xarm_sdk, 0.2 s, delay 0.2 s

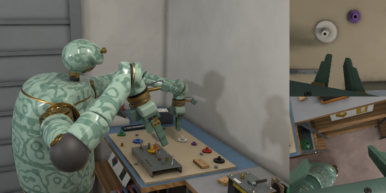R 399 -293 316, 39 14 -91, 34 -94 0, 110. L 539 393 102, 0 -1 -100, 9 -100 0, 23. Base. Camera 361 -1271 680, 0 97 -24, 100 0 0
right.set_servo_cartesian([399.0, -292.8, 315.8, 179.9, -24.3, 20.0])
right.set_gripper_position(850)
left.set_servo_cartesian([538.6, 392.8, 102.0, 179.7, 0.0, 5.1])
left.set_gripper_position(180)
base.move(0.0, 0.0, 0.0)

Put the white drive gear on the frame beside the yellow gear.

right.set_servo_cartesian([398.9, -293.0, 315.7, 179.9, -24.3, 20.0])
left.set_servo_cartesian([564.9, 427.7, 81.5, 180.0, -0.3, 5.2])
base.move(-0.1, 0.2, 0.0)
